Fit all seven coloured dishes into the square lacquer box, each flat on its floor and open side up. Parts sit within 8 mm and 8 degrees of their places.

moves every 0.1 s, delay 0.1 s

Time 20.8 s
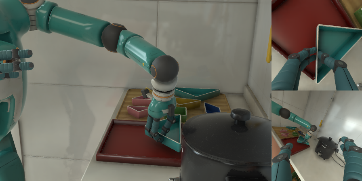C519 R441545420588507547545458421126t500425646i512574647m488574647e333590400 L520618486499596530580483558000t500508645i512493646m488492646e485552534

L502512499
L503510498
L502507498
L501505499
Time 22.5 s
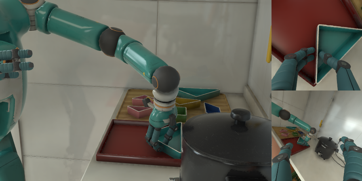C519 R441545420588507547545458421126t500425646i512574647m488574647e333590400 L521623486500595530580482558020t500519645i512483646m488482646e484554532

hold
L500494500
L500483500
L500472503499502500500
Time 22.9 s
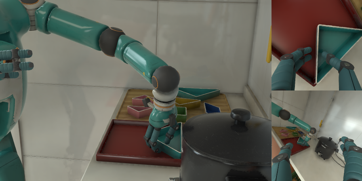C519 R441545420588507547545458421126t500425646i512574647m488574647e333590400 L521622486500595530580482558026t500522645i512478646m488479647e484553533

L498466509499506502500
L496472516499510503500
L495486522498514504500
L495499526498517506500
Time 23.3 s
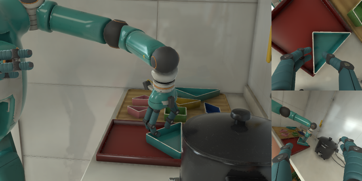C519 R441545420588506547545458421126t500425646i512574647m488574647e333590400 L520609490501596528586485549026t500522645i512478646m488479647e488548544

L495502527498518506500
L495501527497518506500
L495501527497518505500
L495501527497518505500
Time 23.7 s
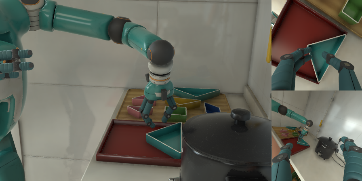C519 R441545420588506547545458421126t500425646i512574647m488574647e333590400 L518610502500597524597494525026t500522645i512478646m488479647e490548559

L495501527498518506500
L495501527498518506500
L494501527498517506500
L495501527497517505500
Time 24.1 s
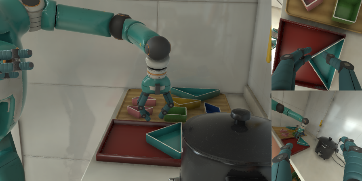C519 R441545420588506547545458421126t500425646i512574647m488574647e333590400 L516610513498598520600503498026t500522645i512478646m488479647e489546572

L495501527497518505500
L495501527498518505500
L495501526498518506500
L495501527497518506500
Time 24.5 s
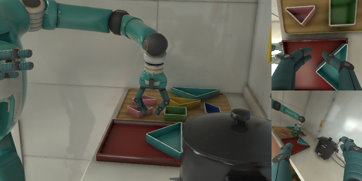C519 R441545420588506547545458421126t500425646i512574647m488574647e333590400 L514611525495598517595510472026t500522645i512478646m488479647e486544584

L495501527497518505500
L495501527498518505500
L495501526498518505500
L495501527497518506500
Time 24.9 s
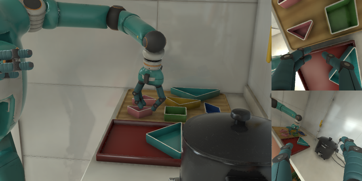C519 R441545420588506547545458421126t500425646i512574647m488574647e333590400 L512611536492599515583515447026t500522645i512478646m488479647e483541595

L495502527497518506500
L496505525498517505500
L496509522498515504500
L497510517499511503500
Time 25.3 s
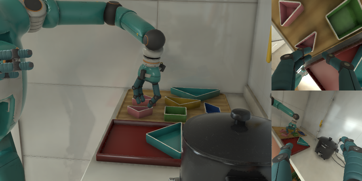C519 R441545420588506547545458421126t500425646i512574647m488574647e333590400 L511613547488598514566518427026t500522645i512478646m488479647e479538602

L498507510499506502500
L499504504499503501500
L500502501
hold
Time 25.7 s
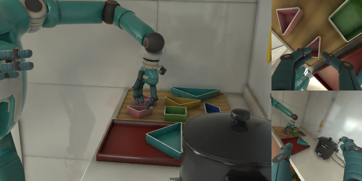C519 R441545420588507547545458421126t500425646i512574647m488574647e333590400 L510615551487598513559518421026t500522645i512478646m488479647e478538604

hold
L501505499501501500500t500496500i500505500m500505500
L501510497
L501513497500501501500t500496500m500505500
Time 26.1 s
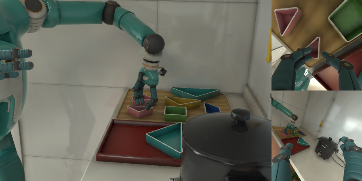C519 R441545420588507547545458421126t500425646i512574647m488574647e333590400 L510617551487598514558519421021t500520645i512481646m488482647e478540603

L500514499m500502499
L500513500t500491497i500506498m500507498
L500511500t500498499i500502499m500503499
L500506500t500493497i500506498m500506498
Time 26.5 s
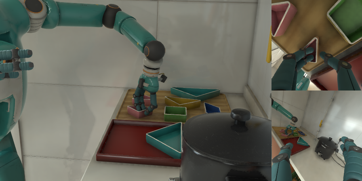C519 R441545420588507547545458421126t500425646i512574647m488574647e333590400 L510623550486598514557519420010t500514644i512486645m488487645e479543602

Lt500503502i500499501m500498501
L500500500
hold
Lt500498501i500502501m500502501
Lt500495500i500504500m500504500
Lm500505500
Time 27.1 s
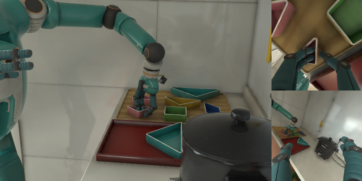C519 R441545420588507547545458421126t500425646i512574647m488574647e333590400 L510623550486598514558519420011t500515646i512486647m488486647e479543602

Lt500495500i500505500m500505500
Lt500495500i500504500m500505500
Lt500495500i500504500m500505500
Lt500495497i500504498m500504498
Lt500484491i500513494m500513494
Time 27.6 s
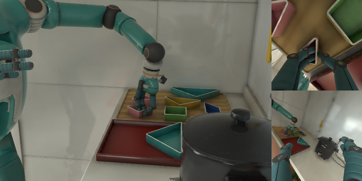C519 R441545420588507547545458421126t500425646i512574647m488574647e333590400 L510623550486598514558519420001t500509646i512490647m488491647e479543602

Lt500474483i500521489m500521488
Lt500471481i500523488m500523487
L500498500t500472482
L500489500
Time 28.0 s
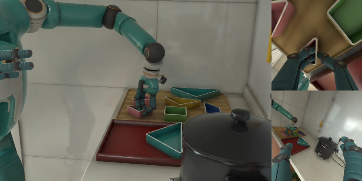C519 R441545420588507547545458421126t500425646i512574647m488574647e333590400 L510623550486598514557519420000t500508644i512492646m488492646e479543602

L500477500t500473483
L500467499500501500500
L500464497500503500500
L500473493500509500500
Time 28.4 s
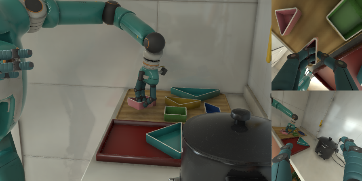C519 R441545420588506547545458421126t500425646i512574647m488574647e333590400 L510611550487598514556519419000t500508644i512492646m488492646e478537603

L500485488500515500500
L501495486501518500500
L501499485501519500500
L501501485500519500500
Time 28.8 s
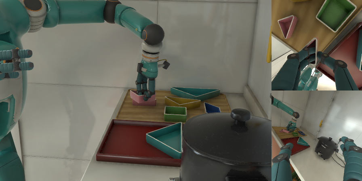C519 R441545420588507547545458421126t500425646i512574647m488574647e333590400 L511607544491598517535519408000t500508644i512492646m488492646e480537599

L501500485500519500500
L501500485500519499500
L501500484500519499500
L501500485500519500500
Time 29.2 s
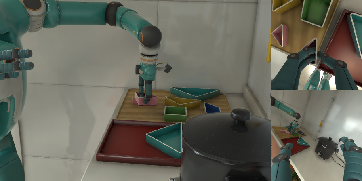C519 R441545420588507547545458421126t500425646i512574647m488574647e333590400 L511607538496598518507519402000t500508644i512492646m488492646e483539595

L501501485500519500500
L501501485500519499500
L500500485500519499500
L500500486500519500500
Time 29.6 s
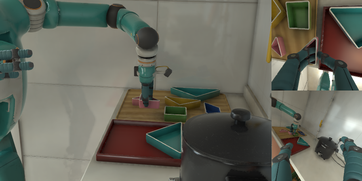C519 R441545420588507547545458421126t500425646i512574647m488574647e333590400 L511607532502598518480518404000t500508644i512492646m488492646e484541591

L501500486500519500500
L501500485500519499500
L501500485500519499500
L501501485500519500500
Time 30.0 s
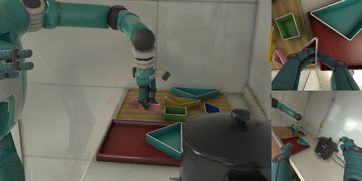C519 R441545420588507547545458421126t500425646i512574647m488574647e333590400 L512608525508598517453519414000t500508644i512492646m488492646e486542587

L501501485500519500500
L501500486500519499500
L500500486500519499500
L501500486500519500500
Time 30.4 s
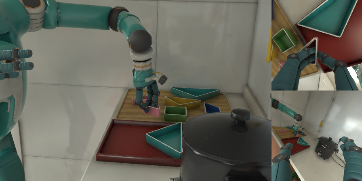C519 R441545420588507547545458421126t500425646i512574647m488574647e333590400 L512608519513598514431519430000t500508644i512492646m488492646e487543584

L501500485500519500500
L501500485500519500500
L501500485500519500500
L501500486500519500500
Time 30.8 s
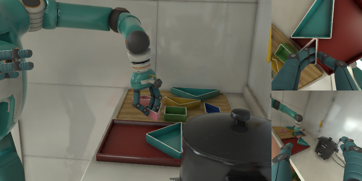C519 R441545420588507547545458421126t500425646i512574647m488574647e333590400 L512608513516598509414518452000t500508644i512492646m488492646e488543580

L501501486500519500500
L501501486499519500500
L501500486499519500500
L501499486500519500500
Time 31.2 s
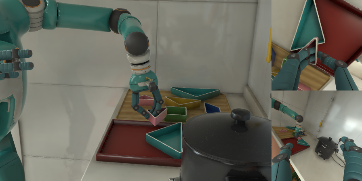C519 R441545420588507547545458421126t500425646i512574647m488574647e333590400 L513608506518598503404518478000t500508644i512492646m488492646e488544578

L501500485500518500500t500474484i500523487m500523487
L501501485500518500500
L502501486500519500500
L502500486500519500500
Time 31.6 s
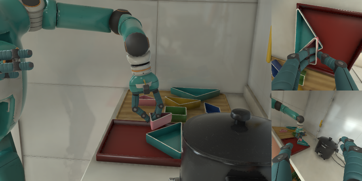C519 R441545420588507547545458421126t500425646i512574647m488574647e333590400 L513609500518598499402518506000t500508644i512492646m488492646e489544574

L501500486499519500500
L501500486499519500500
L502500486500519500500
L502500485500519500500
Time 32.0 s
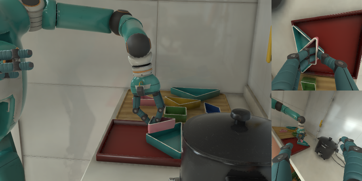C519 R441545420588507547545458421126t500425646i512574647m488574647e333590400 L514609494516598493407518533000t500508644i512492646m488492646e490544571

L501500485500519500500
L501500486500519500500
L501500486499519500500
L502501486499519500500
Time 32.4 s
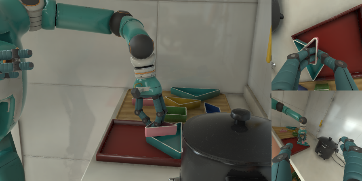C519 R441545420588507547545458421126t500425646i512574647m488574647e333590400 L514609487513598488420517558000t500508644i512492646m488492646e490545567

L502503486500519500500
L501507487500517500500
L501509489500514499500
L501508493500510499500
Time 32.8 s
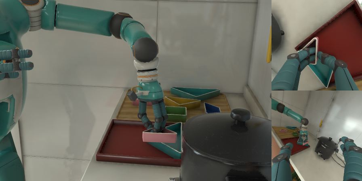C519 R441545420588507547545458421126t500425646i512574647m488574647e333590400 L514611482510598485437518575000t500508644i512492646m488492646e490546563

L501506496500506500500
hold
hold
L499500500
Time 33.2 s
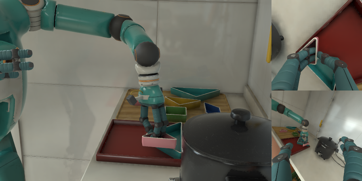C519 R441545420588507547545458421126t500425646i512574647m488574647e333590400 L514613481509598484441518579000t500508644i512492646m488492646e490547562

hold
hold
hold
L501503500502501501500
L502507499503501501500
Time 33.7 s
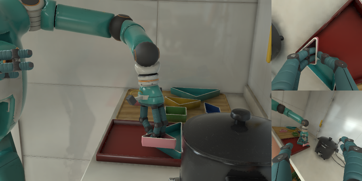C519 R441545420588507547545458421126t500425646i512574647m488574647e333590400 L514613481509598484441518579000t500508644i512492646m488492646e490547561

L501511499503501501500
L501513500
L501514500
L501513500
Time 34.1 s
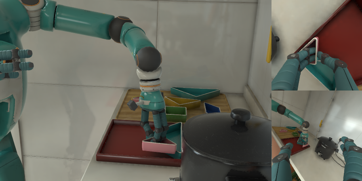C519 R441545420588507547545458421126t500425646i512574647m488574647e333590400 L515618480507599488442514580000t500508644i512492646m488492646e490550559

L503511498
L505509497
L504507498
L502506499
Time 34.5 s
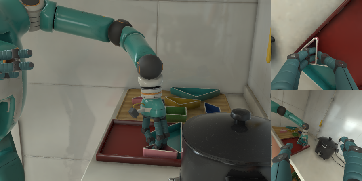C519 R441545420588507547545458421126t500425646i512574647m488574647e333590400 L516623480507599488442514580000t500508644i512492646m488492646e489552557

hold
L500501500
hold
hold
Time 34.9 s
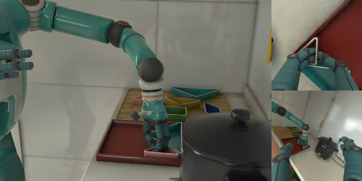C519 R441545420588507547545458421126t500425646i512574647m488574647e333590400 L516624480507599488442514580000t500508644i512492646m488493646e489552557

Lt500486493i500512494m500512494
Lt500499500i500501500m500501500
Lt500501500i500499500m500499500
Lt500502500i500497500m500497500
Lt500503499i500497499m500497499
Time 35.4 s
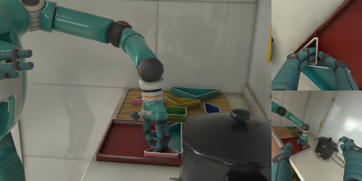C519 R441545420588507547545458421126t500425646i512574647m488574647e333590400 L516624480507599488442514580003t500510645i512490646m488490646e489552557

hold
Lm500498500
Lt500502501i500499501m500498501
L500494500t500502501i500499501m500498501
L500483500t500502501i500499501
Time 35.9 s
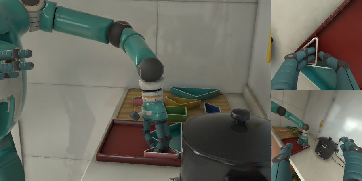C519 R441545420588507547545458421126t500425646i512574647m488574647e333590400 L516623480507599488442514580009t500513645i512487646m488487646e489552557

L501473505500498500500i500499500
L504468514499495499500t500501500i500499500m500499500
L508475528498490498500
L511487541497486498500
